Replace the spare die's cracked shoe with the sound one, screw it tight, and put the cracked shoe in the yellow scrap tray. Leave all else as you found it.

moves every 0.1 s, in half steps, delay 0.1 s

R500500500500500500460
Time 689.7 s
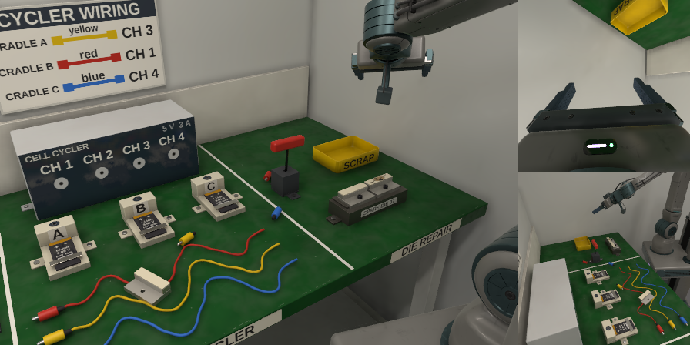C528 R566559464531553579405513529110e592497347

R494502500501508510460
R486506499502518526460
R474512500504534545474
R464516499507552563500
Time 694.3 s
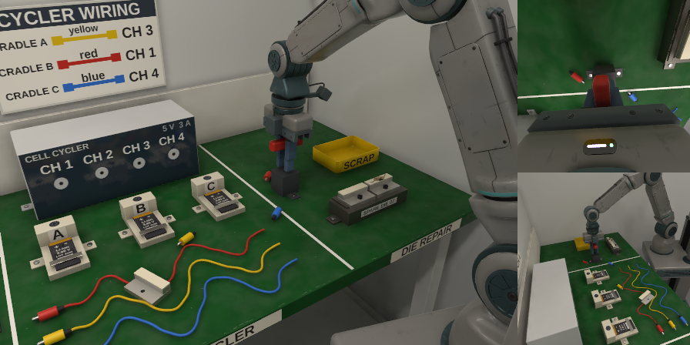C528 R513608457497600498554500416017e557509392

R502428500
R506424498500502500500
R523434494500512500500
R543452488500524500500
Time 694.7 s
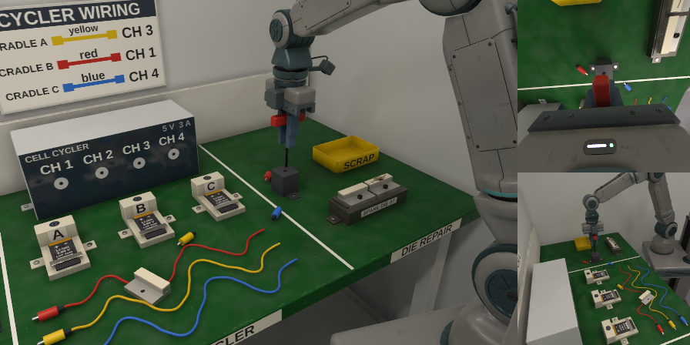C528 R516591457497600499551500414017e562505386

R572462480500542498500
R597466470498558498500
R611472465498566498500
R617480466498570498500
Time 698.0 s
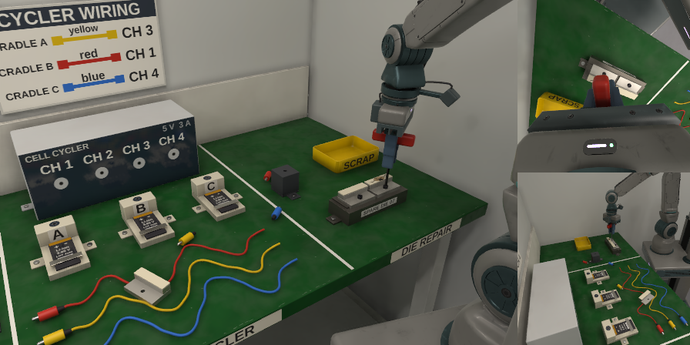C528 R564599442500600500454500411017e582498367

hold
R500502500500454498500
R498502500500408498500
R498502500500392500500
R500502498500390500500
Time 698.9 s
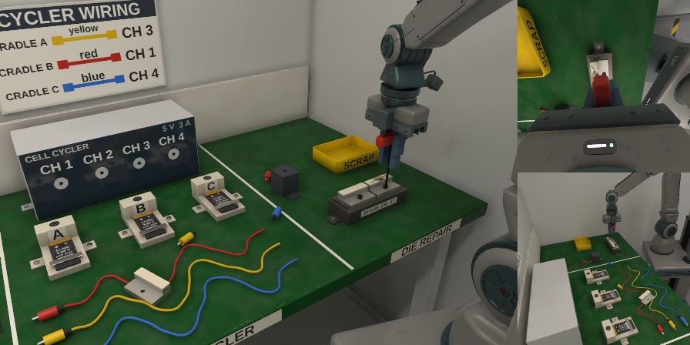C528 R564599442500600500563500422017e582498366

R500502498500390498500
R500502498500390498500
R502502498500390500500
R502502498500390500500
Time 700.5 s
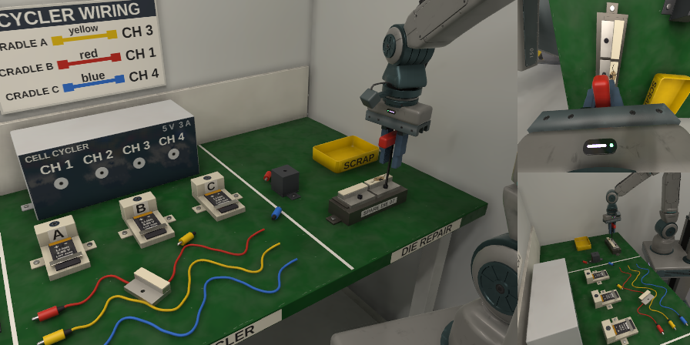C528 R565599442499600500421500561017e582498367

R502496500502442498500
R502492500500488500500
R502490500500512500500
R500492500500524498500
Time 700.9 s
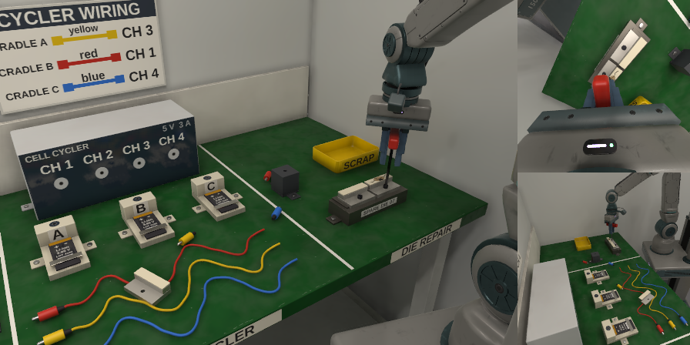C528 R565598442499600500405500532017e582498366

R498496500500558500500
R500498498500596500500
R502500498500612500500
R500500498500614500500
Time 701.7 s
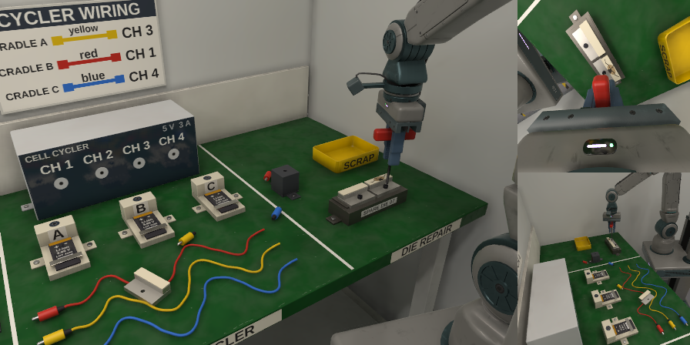C528 R565597441500600500514500599017e583497365

R500500500498614500500
R498500500498614500500
R498498500500616500500
R498498500500616500500
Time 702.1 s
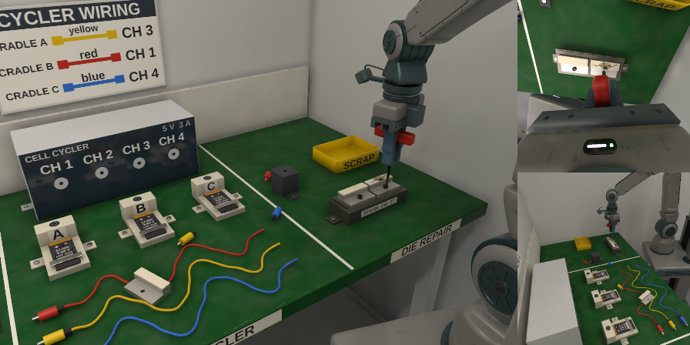C528 R565597441500600500584500554017e583497365

R498500500500614500500
R498500502500614502500
R500500502500614502500
R500500502498614500500
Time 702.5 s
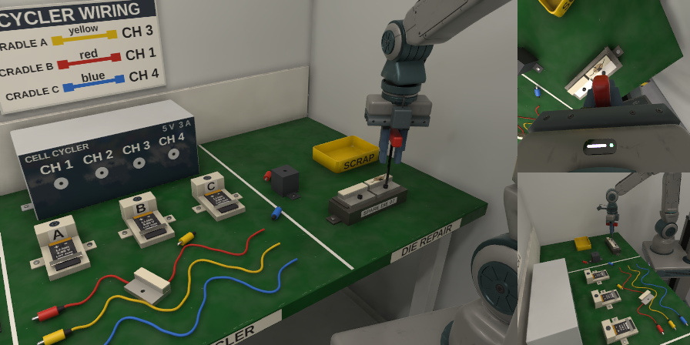C528 R564597441500600500596500471017e583497365

R500500502498614500500
R500500502500614500500
R500498500500616500500
R500498500500616500500
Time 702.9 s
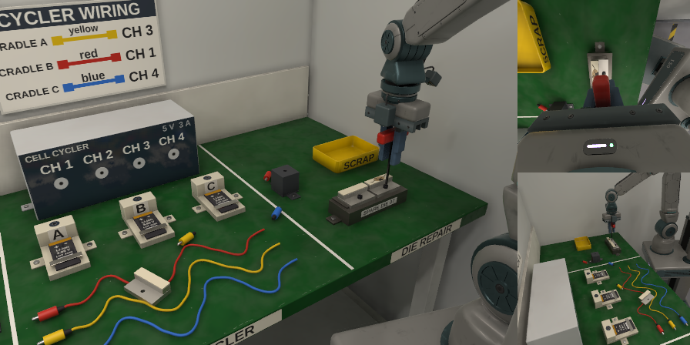C528 R564597442500600500540500408017e582498366

R500500502500614500500
R502500502500614500500
R502500502500614500500
R502500500500606500500
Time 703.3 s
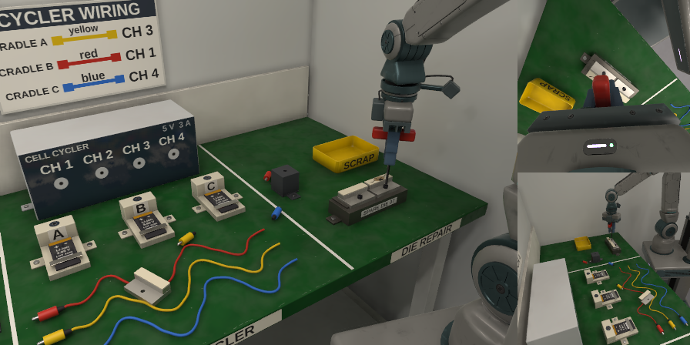C528 R564597442500600500456500410017e582498366

R500500500500566500500
R500502500500524500500
R500504500
R500506500
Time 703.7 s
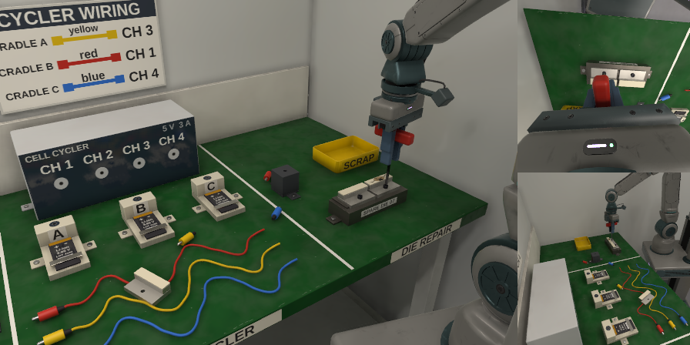C528 R564598442500600500424500435017e582498366

R500508500
R500506500
R502504500
hold
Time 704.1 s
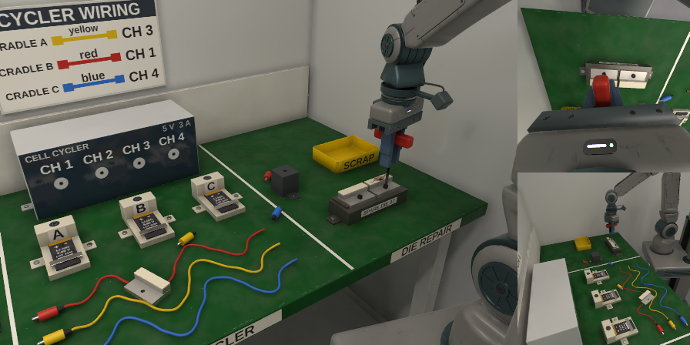C528 R564599442500600500425500434017e582498367

hold
R500502500500452500500
R500500500502402500500
R498500498502384500500
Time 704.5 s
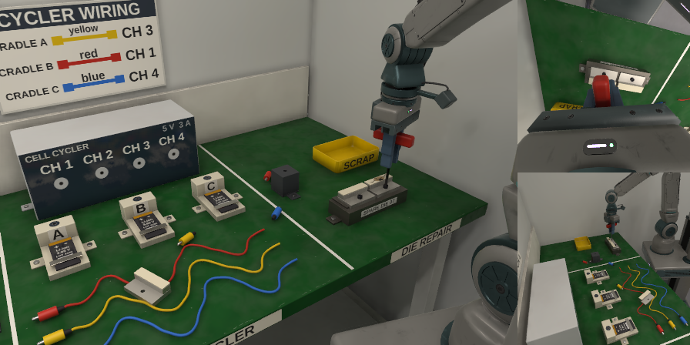C528 R564599442500600500452500412017e582498367

R498500498500384498500
R500500498500384498500
R500500498500382500500
R500500498500382500500
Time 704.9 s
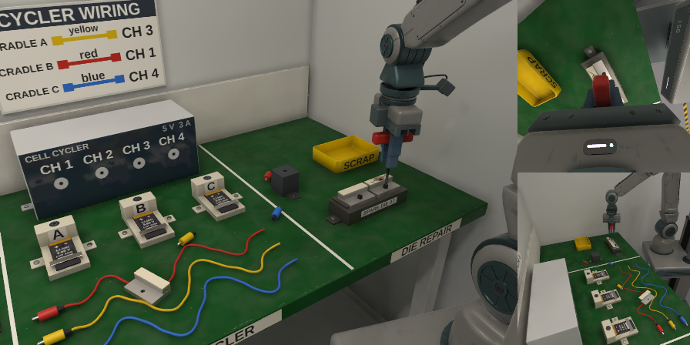C528 R564599442500600500537500407017e582498366

R500500498500382498500
R500500498500382500500
R502500498500384500500
R502500498500384498500
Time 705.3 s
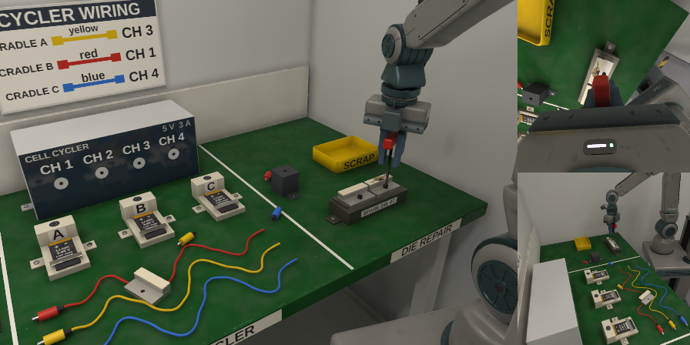C528 R564599441499600500595501470017e582498366

R502500498500382498500
R502500498500382498500
R502500498500382498500
R502500498500382498500
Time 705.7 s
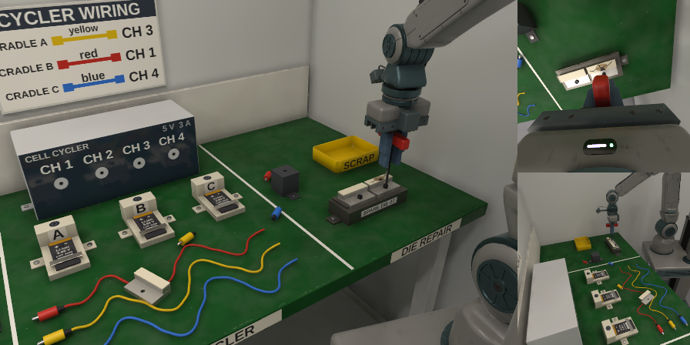C528 R564599441500600501584500555017e583497366

R502500500500384498500
R502500500500384498500
R502500500500382498500
R502500500500382498500
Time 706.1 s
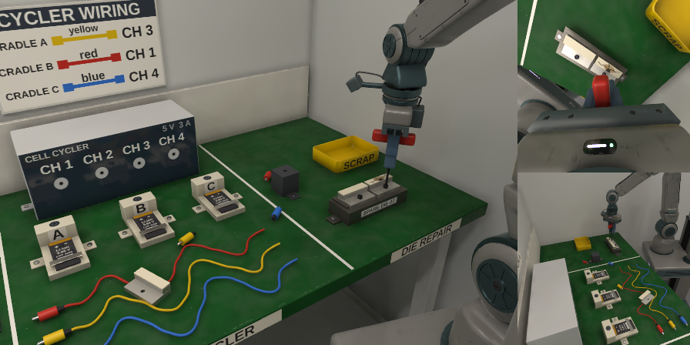C528 R565599441500600500511500599017e583498366

R502500500500382498500
R502500500500382498500
R502500502500384498500
R502500502500384498500
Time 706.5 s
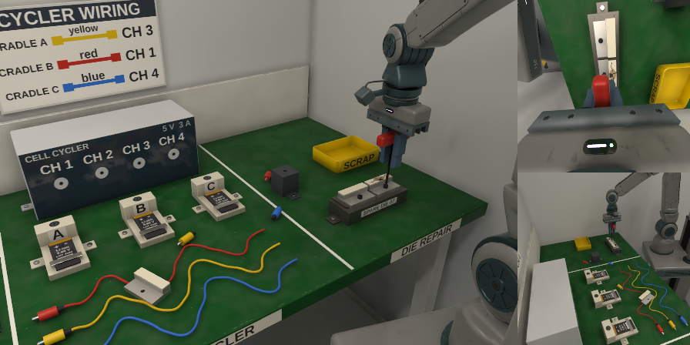C528 R565599442500600500438500579017e583498366

R502500502500392500500
R502496500500436500500
R500492500500486498500
R500488500500512498500
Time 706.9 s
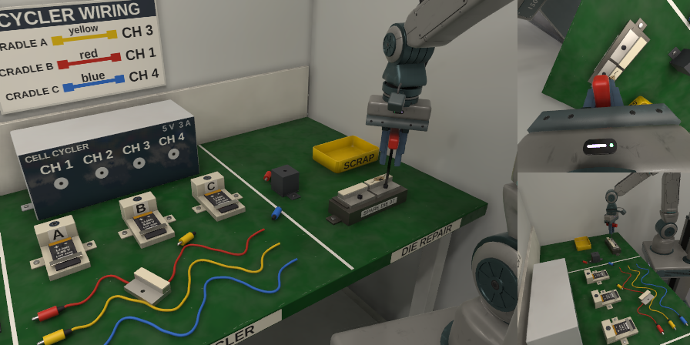C528 R565598442500600500405500530017e583498366

R502492500500524500500
R500496500500558500500
R500498498500596500500
R500500498500612500500
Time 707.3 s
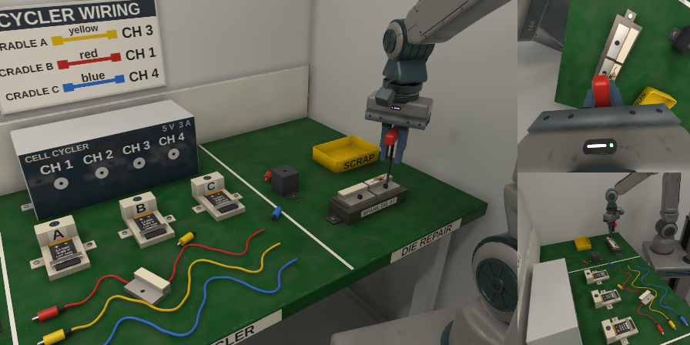C528 R565597442500600500426500568017e583497365

R500500498500614500500
R500500500500614500500
R500500500500614500500
R500500498498614502500
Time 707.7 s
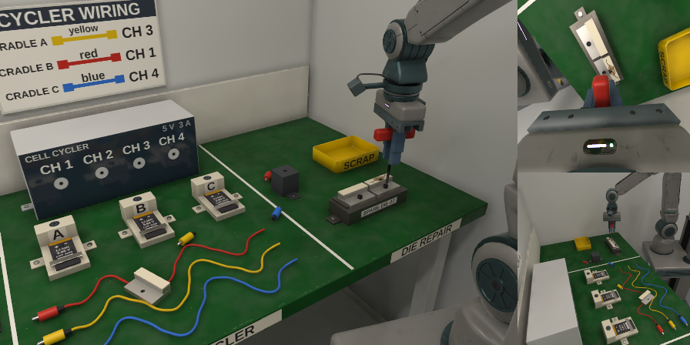C528 R565597442500600500503500600017e583497365

R498500498498614502500
R498500500500614500500
R498500500500614500500
R500498500500614500500
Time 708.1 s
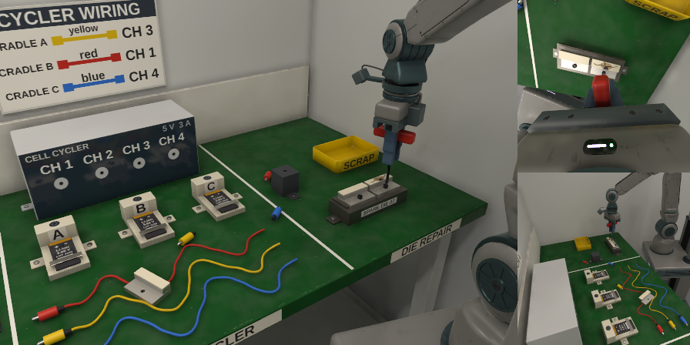C528 R565597441500600500571500571017e583497365

R500498500498616500500
R498500500498616502500
R498500500500614502500
R500500500500614500500
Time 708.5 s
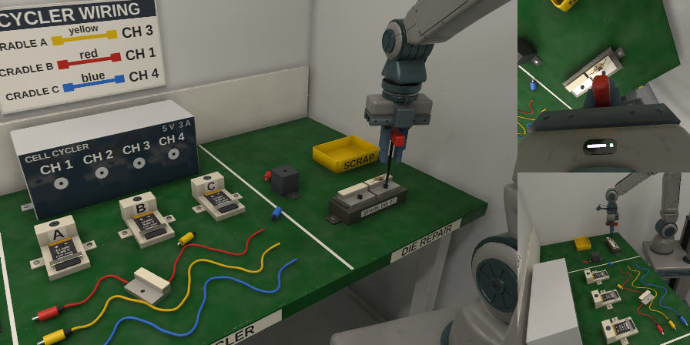C528 R564597441500600500598500481017e583497365

R500500502500614500500
R500500502500614500500
R500498502500614500500
R500500502500616500500
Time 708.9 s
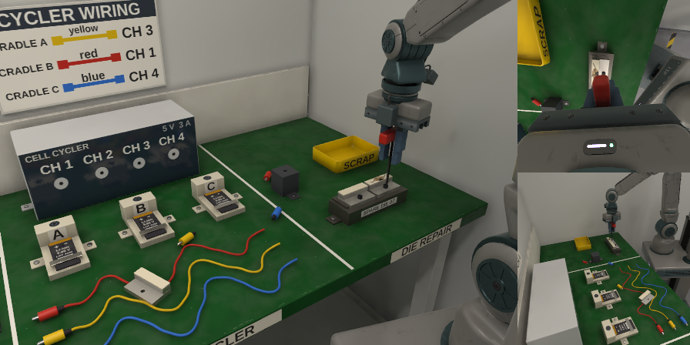C528 R564597442500600500550500413017e583497365

R500500502500616502500
R500500500500614502500
R500498500498614500500
R502500500498614500500
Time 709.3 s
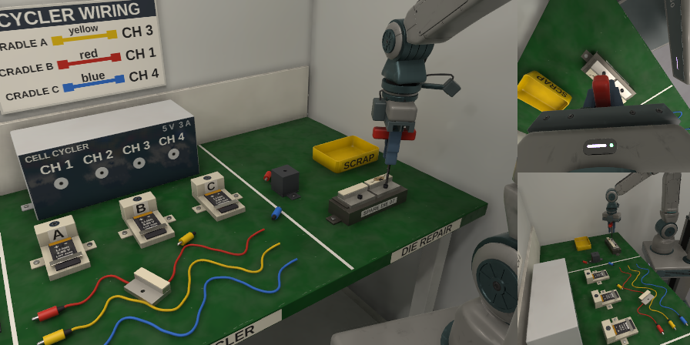C528 R564597442500600500477500403017e583497366

R502500502500606500500
R502500500500566500500
R500502500500524500500
R500506500
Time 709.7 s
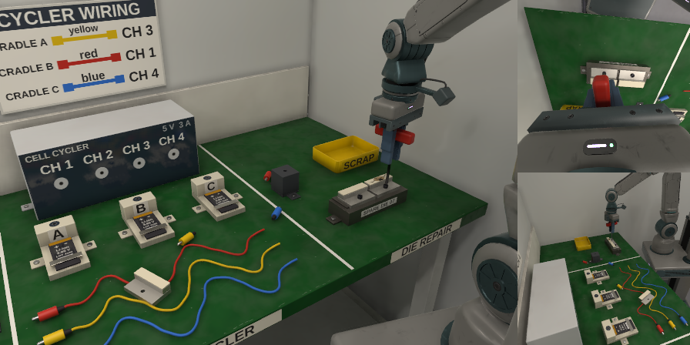C528 R565597442500600500425500434017e583498366

R500506500
R500506500500500500500
R500506500
hold
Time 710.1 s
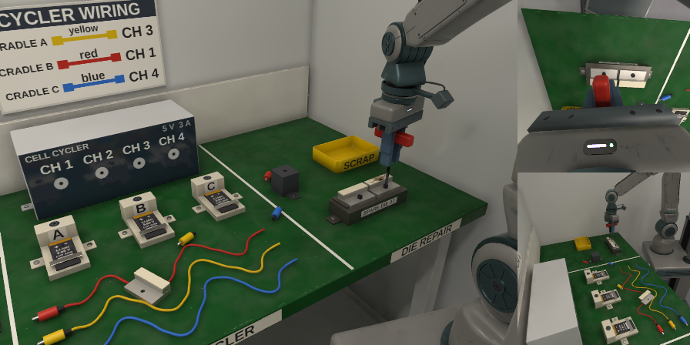C528 R564599442500600500424500435017e582498367

hold
R500500500500452500500
R500500500500402500500
R500500498502384498500
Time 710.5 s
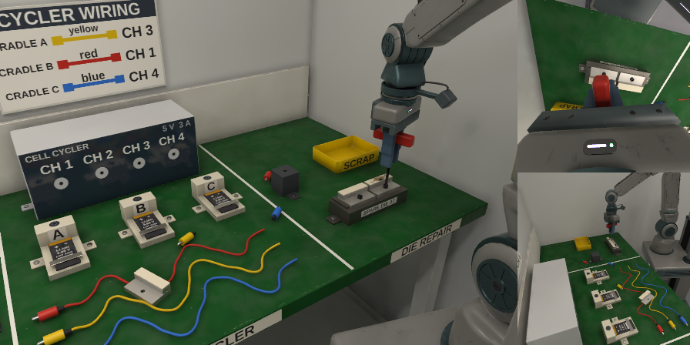C528 R564599442500600499452499412017e582498367

R500500498502384498500
R500500498500382500500
R500500498498382500500
R500500498500382498500
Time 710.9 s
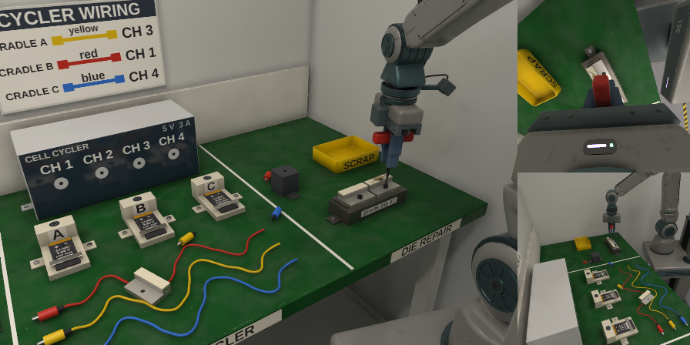C528 R564599442500600500527500404017e582498366

R502500498500384498500
R502500498500384500500
R502500498500382500500
R502500498500382498500
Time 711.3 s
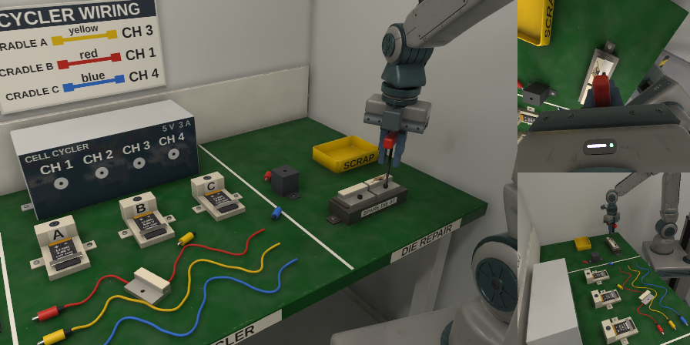C528 R564599441499600500595501470017e583498366

R502500498500382498500
R502500498500382498500
R504500498500384498500
R504500500500384498500
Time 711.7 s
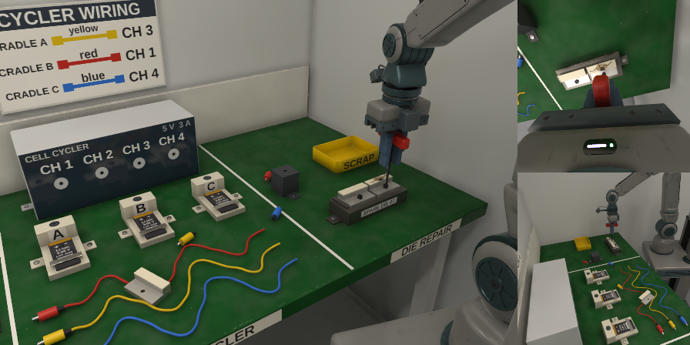C528 R564599441499600500584500555017e583497366

R504500500500382498500
R504500500500382498500
R502500500500382498500
R502500500500382498500
